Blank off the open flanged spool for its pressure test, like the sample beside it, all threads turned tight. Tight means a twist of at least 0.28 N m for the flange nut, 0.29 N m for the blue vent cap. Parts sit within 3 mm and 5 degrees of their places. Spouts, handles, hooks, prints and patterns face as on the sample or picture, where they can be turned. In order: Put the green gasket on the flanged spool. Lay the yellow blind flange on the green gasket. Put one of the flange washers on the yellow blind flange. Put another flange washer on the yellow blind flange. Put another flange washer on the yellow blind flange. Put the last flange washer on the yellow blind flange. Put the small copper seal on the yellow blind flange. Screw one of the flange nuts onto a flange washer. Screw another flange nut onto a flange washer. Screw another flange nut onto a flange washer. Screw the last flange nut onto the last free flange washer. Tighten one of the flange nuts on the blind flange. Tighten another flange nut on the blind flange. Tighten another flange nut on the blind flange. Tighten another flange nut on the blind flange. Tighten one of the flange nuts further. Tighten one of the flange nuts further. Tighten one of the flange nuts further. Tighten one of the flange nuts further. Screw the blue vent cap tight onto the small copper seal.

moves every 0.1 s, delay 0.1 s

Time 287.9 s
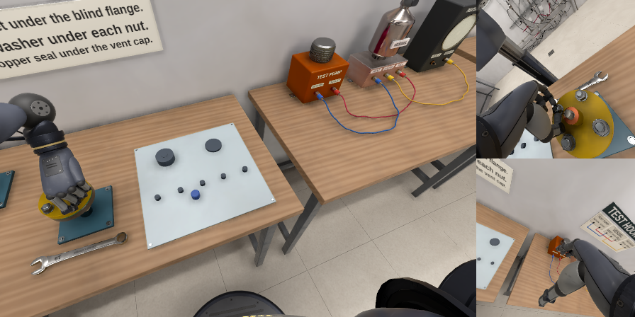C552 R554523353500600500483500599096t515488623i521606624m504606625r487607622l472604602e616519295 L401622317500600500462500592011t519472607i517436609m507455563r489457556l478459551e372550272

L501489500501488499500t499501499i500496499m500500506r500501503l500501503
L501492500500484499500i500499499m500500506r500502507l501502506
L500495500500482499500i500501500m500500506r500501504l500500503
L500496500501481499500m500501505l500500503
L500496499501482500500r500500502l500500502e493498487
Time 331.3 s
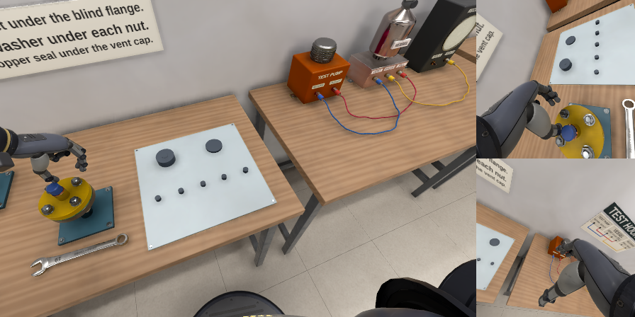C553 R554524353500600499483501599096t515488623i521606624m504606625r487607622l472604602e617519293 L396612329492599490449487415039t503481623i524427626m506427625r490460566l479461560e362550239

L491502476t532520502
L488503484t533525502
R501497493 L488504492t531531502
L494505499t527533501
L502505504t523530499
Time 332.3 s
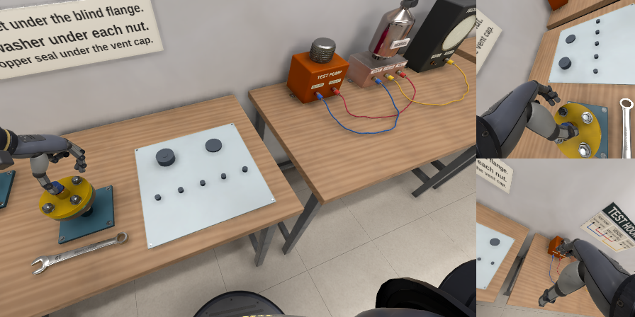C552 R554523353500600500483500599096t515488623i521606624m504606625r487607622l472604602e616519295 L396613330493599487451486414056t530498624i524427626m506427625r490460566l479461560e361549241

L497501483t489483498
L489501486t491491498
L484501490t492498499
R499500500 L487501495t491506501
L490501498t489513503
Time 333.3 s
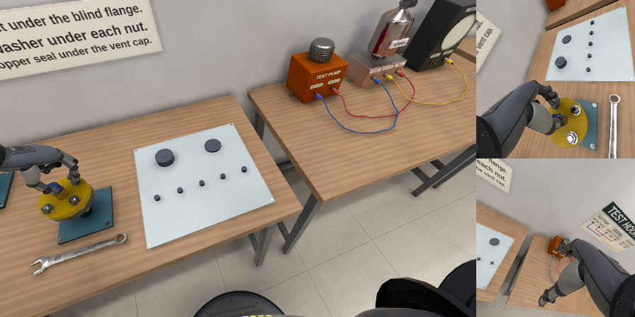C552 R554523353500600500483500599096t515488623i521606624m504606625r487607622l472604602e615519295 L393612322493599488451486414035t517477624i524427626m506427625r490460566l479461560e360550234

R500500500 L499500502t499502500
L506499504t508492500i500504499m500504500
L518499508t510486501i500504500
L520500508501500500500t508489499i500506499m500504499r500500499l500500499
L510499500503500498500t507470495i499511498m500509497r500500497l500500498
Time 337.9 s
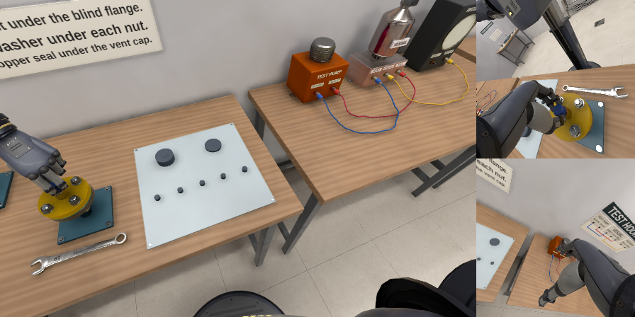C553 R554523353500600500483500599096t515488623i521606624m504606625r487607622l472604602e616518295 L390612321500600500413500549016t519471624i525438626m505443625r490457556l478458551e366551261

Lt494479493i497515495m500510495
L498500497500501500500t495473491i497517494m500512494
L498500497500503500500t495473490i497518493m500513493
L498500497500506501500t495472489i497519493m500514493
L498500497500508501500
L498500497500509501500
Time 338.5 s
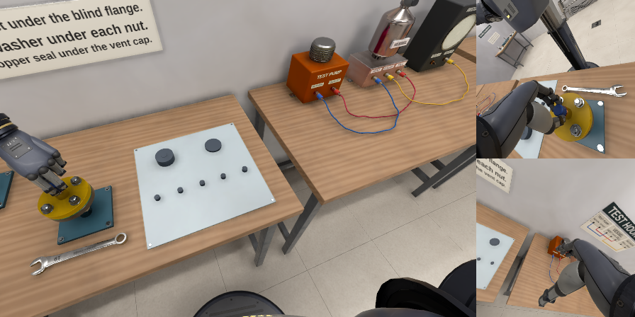C553 R554523353500600500483500599096t515488623i521606624m504606625r487607622l472604602e616518294 L391612321501600500415500553016t518471624i524438626m506443625r490457556l478458551e367551261

L498500497499509501500
L497500497499506501500
hold
L497500497500501501500
Lt494472489m499513493
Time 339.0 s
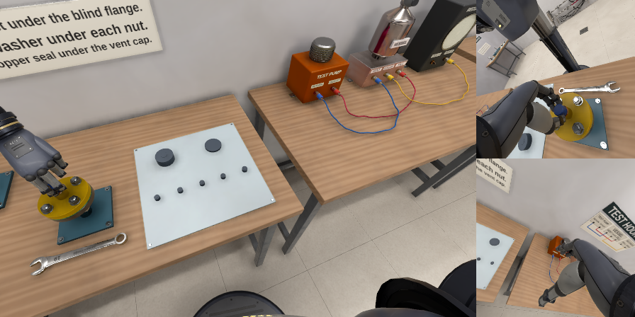C553 R554523353500600500483500599096t515488623i521606624m504606625r487607622l472604602e616518294 L391612321500600500422500563016t518471624i525438626m506443625r490457556l478458551e368551264

Lt496476491i496516494m499511494
Lt497490497i498507498m500505498
Lt500501500i501500500m501499500
Lt500502500i501498500m501498500
Lt500503500i501497500m501496500
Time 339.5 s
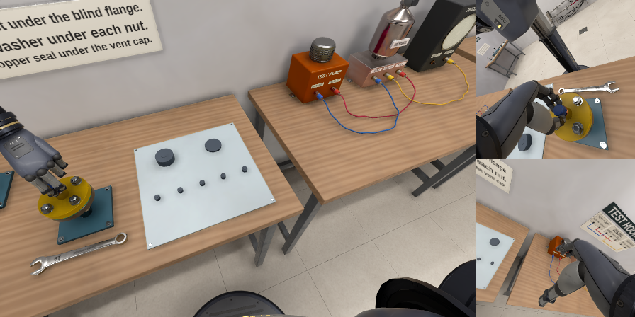C553 R554523353500600500483500599096t515488623i521606624m504606625r487607622l472604602e616518295 L390612321500600500423500564018t519473624i525437626m506443626r490457556l478458551e368551264

Lt500503500i500496500m500496500
Lt499504500i499496500m500491499r500502503l500501503
Lt498500500m500491499r500501503
Lt497499500r500502506l501502506
Lt498498500i499500500m500499500l501501503
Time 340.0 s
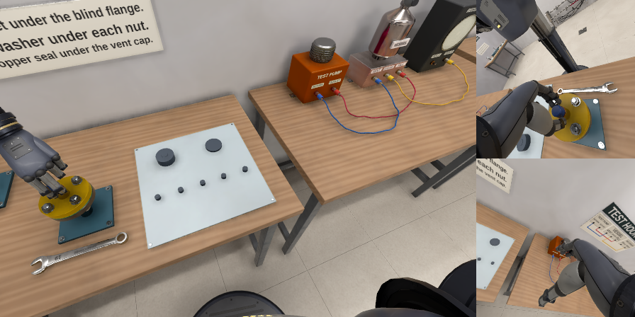C552 R554523353500600500483500599096t515488623i521606624m504606625r487607622l472604602e616518295 L390612321500600500423500564030t517476624i525432626m506431625r490458559l478459553e368551264

hold
Lm500502500r500500502l500500502
Lr500500502
Lr500500502
Lr500500502l500500502
Lt499498500i500504499m500502500r500501502l501501502
Lt499495500i500506499m500504500
Li500506500m500504500
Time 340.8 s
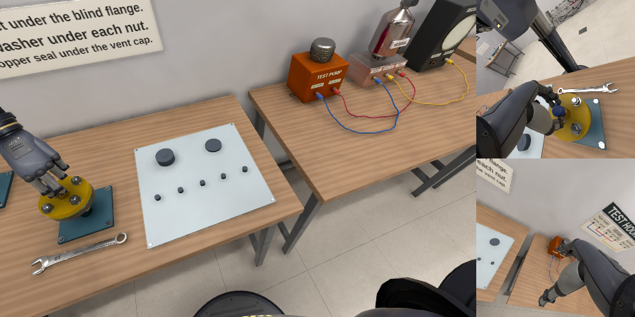C552 R554523353500600500483500599096t515488623i521606624m504606625r487607622l472604602e616518295 L390612321500600500423500563025t515474624i524434625m506433625r490460566l479461559e368551264

Lt501500500i500504500m500504500
Lt500501500i500499500m500504500
Lm500504501
Lm500505500
Lt501487497i499507499m500504498r500500499l500499499
Lt502477493i498512497m500508495r500500497l500500497
Lt502479494i498510497l501500497
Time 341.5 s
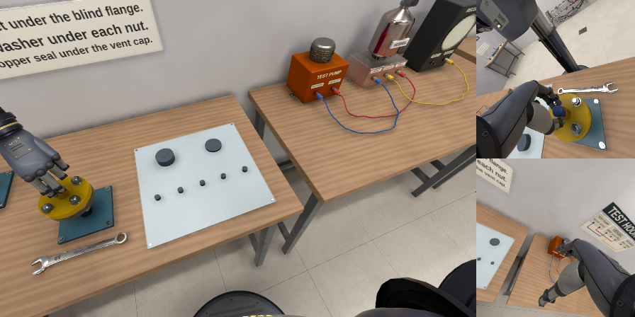C552 R554523353500600500483500599096t515488623i521606624m504606625r487607622l472604602e616518295 L390612321500600500423500563020t515473625i524437625m506439626r490460566l479461560e368551264

Lt502477492i498511496m500510495r500500497l501499497
Lt502474490i498514495m499512494r500500497l501499497
hold
L500499500500502500500r500500497l500500498
L500499500500505500500m500511495r500499497l500500498
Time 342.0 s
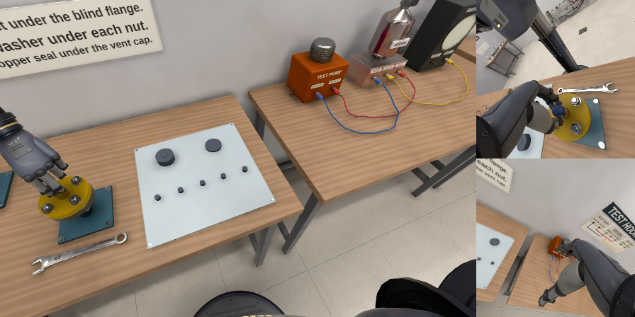C552 R554523353500600500483500599096t515488623i521606624m504606625r487607622l472604602e616518295 L390613321500600500423500563017t515470624i524438625m505439625r490460561l479460555e368551264

L500499500500508500500t502473490i497515495m500512495l500500498
L500499499500509500500t503470487i497517493m500514493r500499498l500499498
L500500499500509500500t502466484i497519492m500515492r500499498
L500500499500509500500t502464484i497520492m500516492l500499499e502496505
L500499499500510500500r499499499l500499499
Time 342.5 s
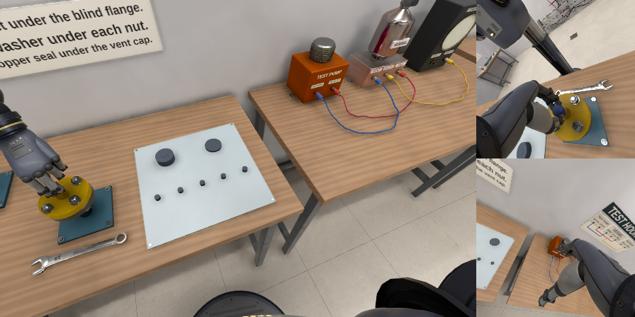C552 R554523353500600500483500599096t515488623i521606624m504606625r487607622l472604602e616518295 L390613321500600500432500573016t518470624i524437625m505440624r490459557l479459552e369551266

L500499499500510500500t499465484r499499499
L499500499500509500500
L499500499500507500500
L499499498500505500500t498465483i497521491m500513493r500499499
hold
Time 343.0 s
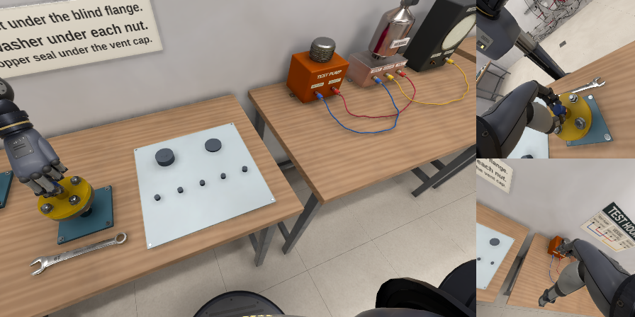C552 R554523353500600500483500599096t515488623i521606624m504606625r487607622l472604602e616518295 L390612321500600500444500583016t518470624i524437625m505441624r490458556l478458551e370550269

hold
Lt498465483
hold
L499499499500503501500
L499499499500507501500
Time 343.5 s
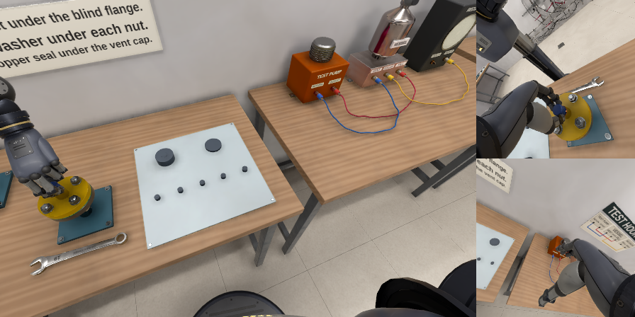C552 R554523353500600500483500599096t515488623i521606624m504606625r487607622l472604602e616518295 L390612321501600500446500584016t518470624i525437625m505441624r490457556l478458551e370550269

L499499498500510501500t497465484
L498499498500511500500
L498499498500511500500
L498499498500510501500
L498499498500507501500
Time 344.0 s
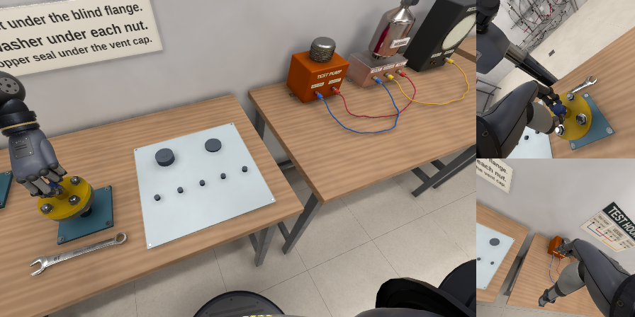C553 R554523353500600500483500599096t515488623i521606624m504606625r487607622l472604602e616518295 L390612321500600500462500593015t518469624i525436625m505442624r490457556l478458551e371550271

hold
Lt495466484i495523491m501511494
hold
Lt496471487i497520492m501510495
Lt497487496i500509497m501504498
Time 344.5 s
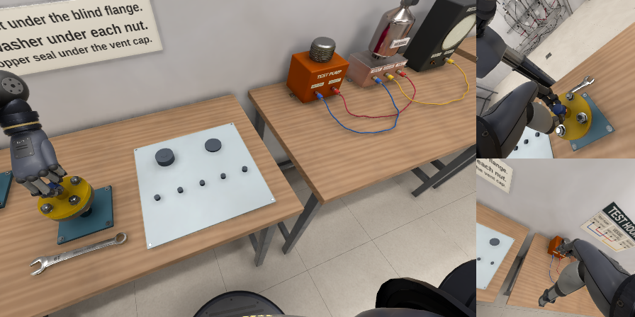C552 R554523353500600500483500599096t515488623i521606624m504606625r487607622l472604602e616518295 L391612321500600500466500594015t518469624i522435626m505442624r490457556l478458551e371550271

Lt500501500i501500500m500499500
Lt500502500i500498500m500498500
Lt500503500i501498500m500497500
Lt500503500i501496500m500496500
Lt499509500i500491500m500488500r500501504l500501503
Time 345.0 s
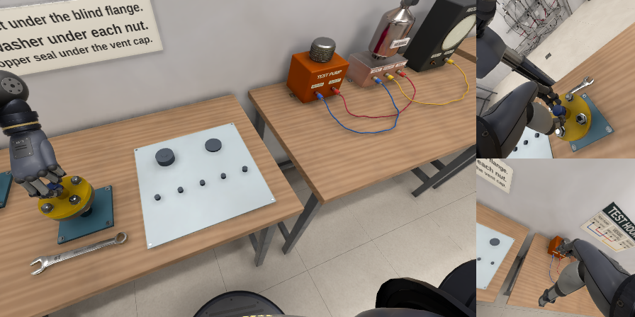C552 R554523353500600500483500599096t515488623i521606624m504606625r487607622l472604602e616518295 L390612321500600500466500594022t518473624i524433626m505438625r490457556l478458551e372550272

Lt498517500i499484500m501477500r500501503
Lt498522500i499478499m501473500r500502507l501502506
Lt498520500i500481499m501479500r500501504
Li500489500m501489500l500500503
Lr500500502l500500502
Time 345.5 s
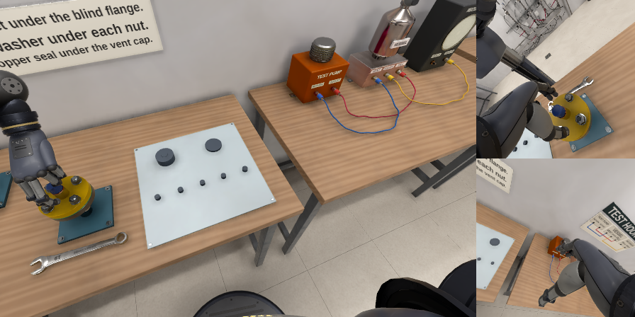C552 R554523353500600500483500599096t515488623i521606624m504606625r487607622l472604602e616518295 L390612321500600500466500594074t515497624i524408625m505408625r490459562l479461557e372550271

Lr500500502
Lr500500502
Lr500500502l501500501
hold
L500499500
L500495500
L500490499
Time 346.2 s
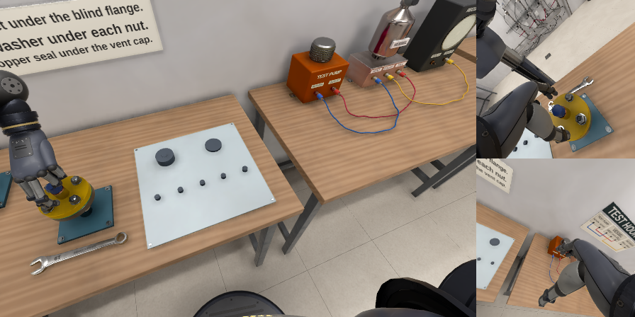C552 R554523353500600500483500599096t515488623i521606624m504606625r487607622l472604602e616518295 L390612321500600500466500594080t515501624i524406626m506406625r490459566l479461559e372550271

L502482496
L504475493e497485494
L506471489e496479491
L508471486e496480490
L508475486e496482488
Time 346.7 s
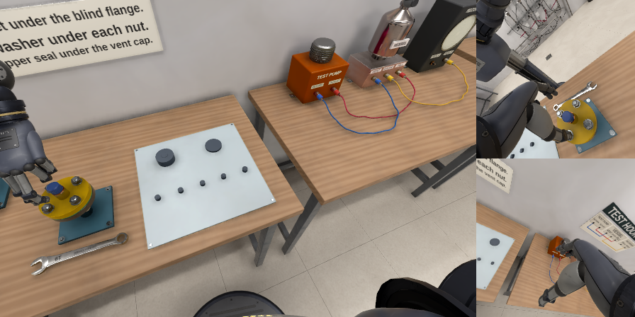C552 R554523353500600500483500599096t515488623i521606624m504606625r487607622l472604602e616519295 L392602318500600500466499594080t515501624i524406626m506406625r490459566l479461559e370545268

L506480489e497486490
L504489494e499493496
Le500499500
L500500500
hold
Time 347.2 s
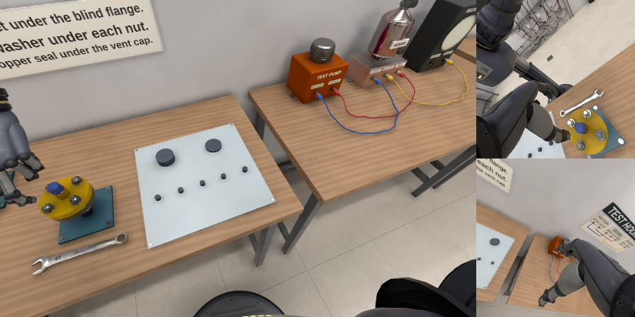C552 R554523353500600500483500599096t515488623i521606624m504606625r487607622l472604602e616519295 L395593313500600500466500594080t515501624i524406626m506406625r490459566l479461559e369539265

hold
hold
hold
hold
hold
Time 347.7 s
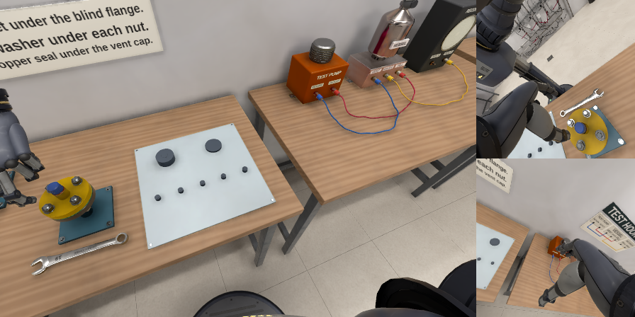C552 R554523353500600500483500599096t515488623i521606624m504606625r487607622l472604602e616519295 L395593313500600500466500594080t515501624i524406626m506406625r490459566l479461559e369539265

hold
hold
hold
hold
hold
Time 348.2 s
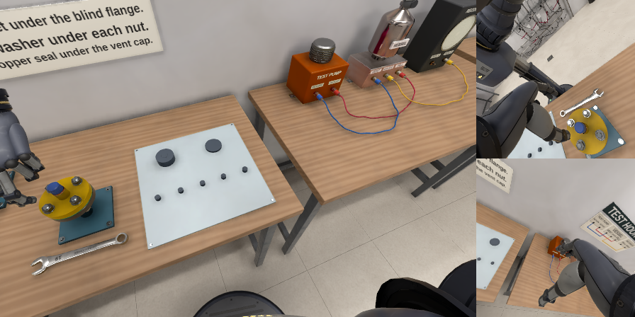C552 R554523353500600500483500599096t515488623i521606624m504606625r487607622l472604602e616519295 L395593313500600500466500594080t515501624i524406626m506406625r490459566l479461559e369539264

done
